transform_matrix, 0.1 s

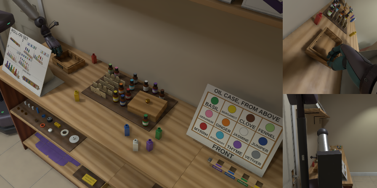R 649 22 56, -2 0 -100, 96 -27 -2, 3, tips 13 44 123, 23 64 124, 6 62 123, -10 42 59, -22 41 54. Base. Camera 1904 -1232 1207, -32 67 -67, 89 45 2
matrix: 0.267 0.964 -0.021 0.649 0.964 -0.267 -0.002 0.022 -0.007 -0.019 -1.000 0.056; gripper: 0.003; thumb: 0.013 0.044 0.123; index: 0.023 0.064 0.124; middle: 0.006 0.062 0.123; ring: -0.010 0.042 0.059; little: -0.022 0.041 0.054
base: 0.000 0.000 0.000

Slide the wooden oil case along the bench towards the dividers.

matrix: 0.266 0.964 -0.015 0.650 0.964 -0.266 -0.001 0.023 -0.005 -0.014 -1.000 0.055; gripper: 0.000; thumb: 0.015 0.050 0.121; index: 0.023 0.063 0.124; middle: 0.006 0.060 0.123; ring: -0.010 0.042 0.058; little: -0.021 0.040 0.053
